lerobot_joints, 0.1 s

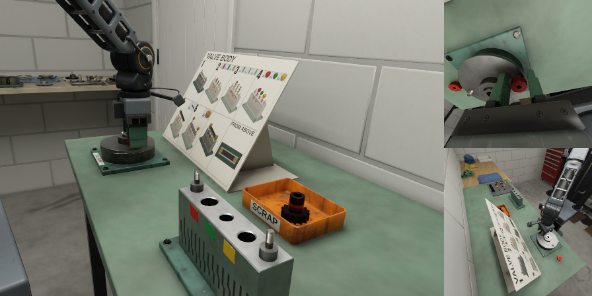R joints -23 23 108 0 50 -140, 458 169 67, 0 -1 -100, -28 -96 1, 34. Torso joints 467. Camera 154 -492 297, 62 72 -33, 77 -64 4
{"j1.pos": -23.1, "j2.pos": 22.6, "j3.pos": 107.9, "j4.pos": -0.4, "j5.pos": 49.7, "j6.pos": -140.4, "grip.pos": 36, "t1.pos": 466.8}

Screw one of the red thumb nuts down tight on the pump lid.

{"j1.pos": -23.4, "j2.pos": 22.8, "j3.pos": 107.7, "j4.pos": -0.5, "j5.pos": 49.7, "j6.pos": -159.1, "grip.pos": 24, "t1.pos": 466.8}
